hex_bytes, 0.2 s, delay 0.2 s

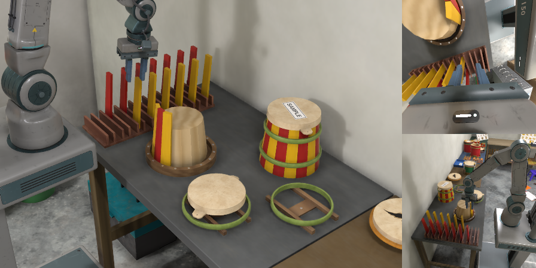R -191 837 1607, -12 99 1, -90 -10 -42, 32. Camera 1071, 0 54 84, 100 -1 0

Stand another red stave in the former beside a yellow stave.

5968578AD7F380A712B5B
